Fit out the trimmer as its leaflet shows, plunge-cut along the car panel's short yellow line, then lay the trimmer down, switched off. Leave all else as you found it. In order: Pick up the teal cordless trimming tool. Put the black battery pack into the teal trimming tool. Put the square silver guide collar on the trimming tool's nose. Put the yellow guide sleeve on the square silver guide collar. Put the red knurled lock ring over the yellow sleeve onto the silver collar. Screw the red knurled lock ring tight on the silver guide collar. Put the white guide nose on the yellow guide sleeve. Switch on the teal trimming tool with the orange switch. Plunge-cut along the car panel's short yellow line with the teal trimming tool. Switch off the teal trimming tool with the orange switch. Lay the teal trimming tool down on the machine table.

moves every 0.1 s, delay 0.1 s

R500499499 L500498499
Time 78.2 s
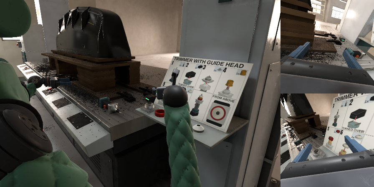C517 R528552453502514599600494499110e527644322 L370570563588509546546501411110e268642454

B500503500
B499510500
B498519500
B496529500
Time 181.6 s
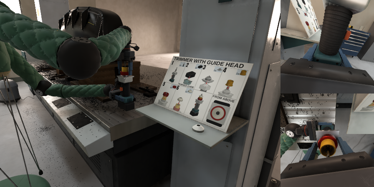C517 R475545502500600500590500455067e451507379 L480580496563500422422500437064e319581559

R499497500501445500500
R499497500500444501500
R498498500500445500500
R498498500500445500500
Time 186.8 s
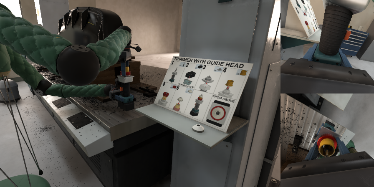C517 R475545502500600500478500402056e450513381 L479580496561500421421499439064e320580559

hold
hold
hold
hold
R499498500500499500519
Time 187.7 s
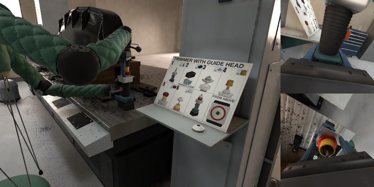C517 R476545501500600500481500402075e449513380 L479580496562500421421499438064e319580559

R498492500
R498484500
R498472500
R498463500e509481504
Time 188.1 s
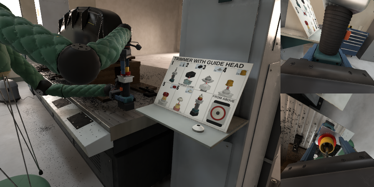C517 R475541501500600500481500402075e450512381 L479580496562500421421499438064e320580559

R503460495500499499500e508475499
R510461487500499498494e505474494
R519477476500499497500e498476482
R529496465499499496500
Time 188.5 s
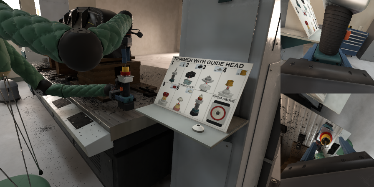C517 R479526498502600500482500402075e453502379 L479580496562500421421499438064e320580559

R535506458499499495500
R536509457499499495500
R536508457499499494500
R536507458499499494500
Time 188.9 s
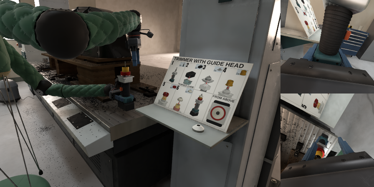C517 R496530478510600499484500401069e446489362 L479580496562500421421499438064e319580559

R535508459499498494500
R535510459499499494500
R534513458500499495500
R534515459500499495500
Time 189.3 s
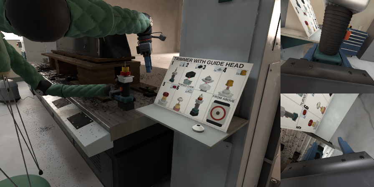C517 R510534463516599498486500401069e441481354 L479580496562500421421499438064e319580559

R533517460499499494500
R532520462499499494500
R531523463499498495500
R531525463499498495500
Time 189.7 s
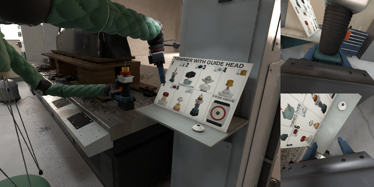C517 R527544444524597497488500401069e435473347 L479580496562500421421499438064e319580559

R530527464499499495500
R529528465500499495500
R529528465500499495500
R529528465499499495500
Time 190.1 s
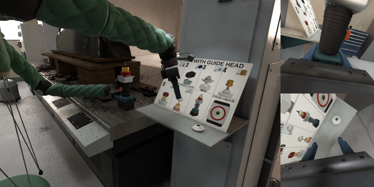C517 R539556430530595497490500400069e434471345 L479580496562500421421499438064e319580559

R525524469499499496500
R520520475499499496500
R515514481
R510509488500500498500
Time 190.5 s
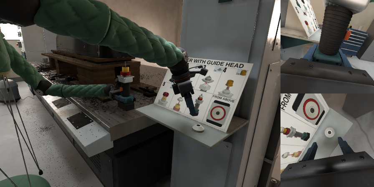C517 R550567418535594497492499400069e435473346 L479580496562500421421499438064e319580560

R504503494
hold
R498498500500500499500
hold
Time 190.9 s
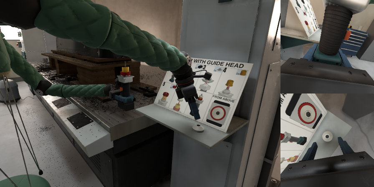C517 R553569415536593497491500400069e435475346 L479580496562500421421499438064e319581560

hold
R499503500
R500510499
R502516499
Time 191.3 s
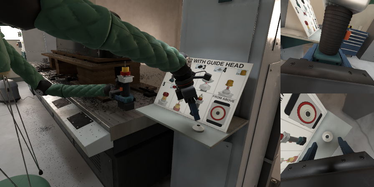C517 R553570415536593497491500400069e435475346 L479580496562500421421499438064e319580559

R503520499500501500500
R505520499
R505519500
R505514499
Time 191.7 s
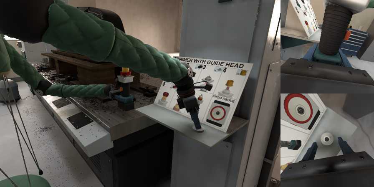C517 R555580415535593496491500400069e437481349 L479580496562500421421499438064e319580560

R503511499
R501505499
R499500500
hold
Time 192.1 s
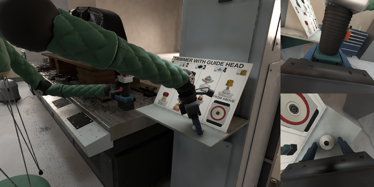C517 R557585415536593496491500400069e438486351 L479580496562500421421499438064e319581560

R499497500500500499460
R499497500500500499460
R498498500500500500460
R498498500500500500460
R498497500500500500490
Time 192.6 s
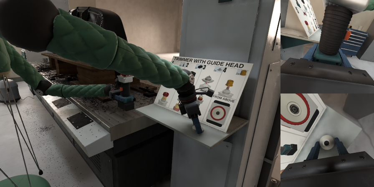C517 R557585415536593496491500400046e438486351 L479580496562500421421499438064e319581560

R499497500500500500490
R499497500500500500490
hold
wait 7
R498489499
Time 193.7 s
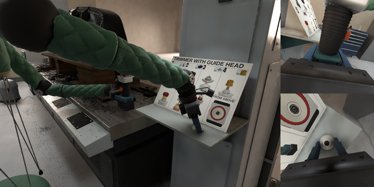C517 R557585415536593496491500400045e438486351 L479580496562500421421499438064e319581560

R496481498
R492471499
R488465502500499500500
R483460510500497500500
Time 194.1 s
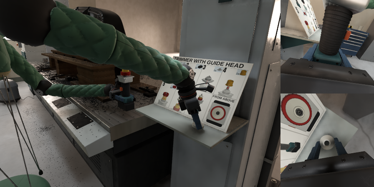C517 R555577415536593497491500400045e436479348 L479580496562500421421499438064e319581560

R477459519500496500500
R471464528500495500500
R468469534500494500500
R467472536500494500500
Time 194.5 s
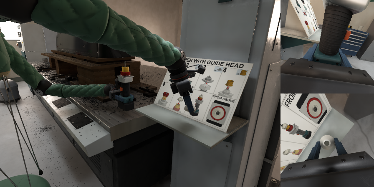C517 R547563422536593498496500400045e434471345 L479580496562500421421499438064e319581560

R467472537500493501500
R467472537500493501500
R466471538500493500500
R466471537501493500500
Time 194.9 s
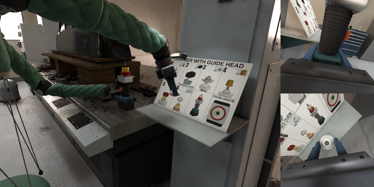C517 R531550440536593502507499400045e433467343 L479580496562500421421499438064e319580559

R466472537501494501500
R466472538500494501500
R466472538500493500500
R467472536500493500500
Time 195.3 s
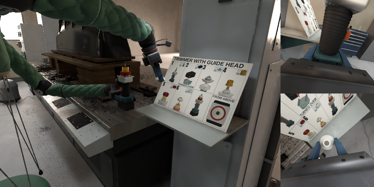C517 R519540454535593505516500401045e433468344 L479580496562500421421499438064e319580559

R466471537500493500500
R466472537500493501500e514524517
R466472537500494501500e515525519
R466472538500494500500e517526523
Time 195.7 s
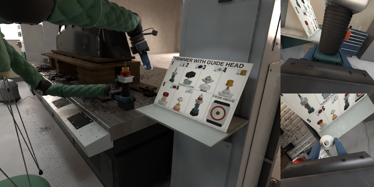C517 R505529470535593509526500403045e437474348 L479580496562500421421499438064e320580559

R465476538500493500500
R464481539500493500500
R463488540500494500500
R463494539500494500500
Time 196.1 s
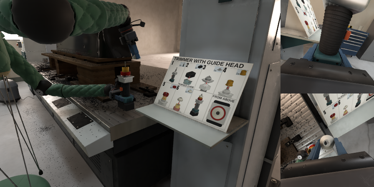C517 R490519486534593512535500406045e443484358 L479580496562500421421499438064e320580559

R467500534500495500500
R476506524500496501500
R485511513
R493515505
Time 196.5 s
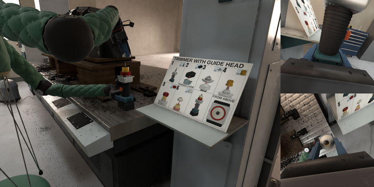C517 R478520500532594514542500409045e449495370 L479580496562500421421499438064e320580559

R496517501
R498516500
R498512500
R498506500
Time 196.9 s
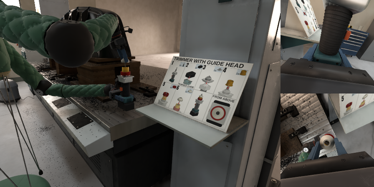C517 R476528501532594515542500409045e449498370 L479580496562500421421499438064e320580559

hold
hold
R498498500
R498499500
R498500501
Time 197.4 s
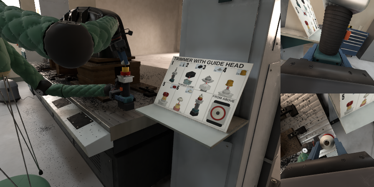C517 R476529501532594515542500409045e449498370 L479580496562500421421499438064e320580559

R498501501
R498503501
R498503500
R498503500
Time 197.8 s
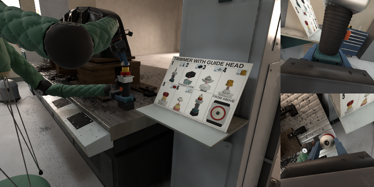C517 R476531502531594515542500409045e449498370 L479580496562500421421499438064e320580559

R498503500
R498504500
R498504500
R498503500
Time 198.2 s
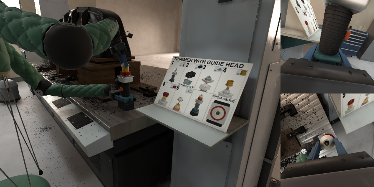C517 R476533502532594515542500409045e448499370 L479580496562500421421499438064e320580559

R498502500
hold
R498500500
R498500500
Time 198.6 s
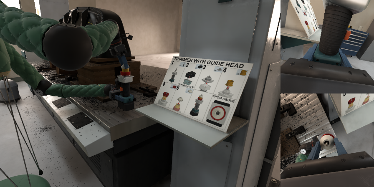C517 R476535502532594515542500409045e448499369 L479580496562500421421499438064e320580559

R498500500
R498501500
R498502500
R498502500
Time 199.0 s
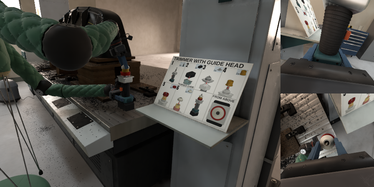C517 R476535502532594515542500409045e448499369 L479580496562500421421499438064e319580559

R498502500
R498503500
R498498500500500500500 L498496500
hold
hold
